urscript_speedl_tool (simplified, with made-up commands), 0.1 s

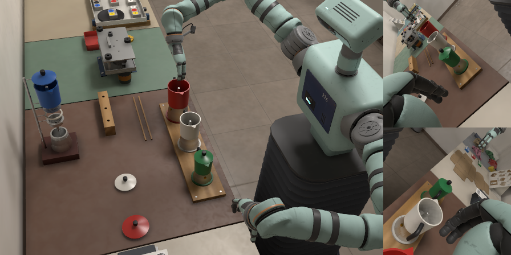R -4 919 1204, 0 100 0, 20 0 -98, 34, tips 13 16 105, 17 62 105, 3 63 106. L 178 919 575, 0 100 0, 35 0 -94, 81, tips 12 7 104, 17 -86 105, 4 -87 106. Base. Camera 1177, 3 70 71, 100 -4 0

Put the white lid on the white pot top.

right: speedl(in_tool([0.003, 0.005, -0.008, 0.00, 0.00, 0.00]), a=5)
right: rq_move(148)
right: set_thumb([0.000, 0.000, 0.000])
right: set_index([0.000, 0.000, 0.000])
right: set_middle([0.000, 0.000, 0.000])
left: speedl(in_tool([0.005, 0.007, 0.000, 0.02, -0.01, 0.00]), a=5)
left: rq_move(0)
left: set_thumb([0.000, 0.000, 0.000])
left: set_index([0.000, 0.000, 0.000])
left: set_middle([0.000, 0.000, 0.000])
set_base([0.079, -0.100, 0.00])
